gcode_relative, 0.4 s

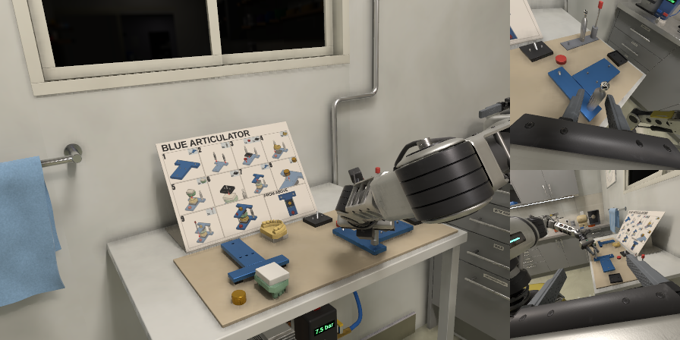R 342 -116 270, 0 99 -15, 100 1 6, 110. L 320 313 75, 53 -62 -57, -73 -68 6, 39. Base. Camera -372 860 474, 90 -34 -28, -38 -92 -8

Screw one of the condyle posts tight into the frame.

T2 G91 G1 X0.4 Y-1.7 Z-0.5 A8.6 B9.5 C5.3 S38.7
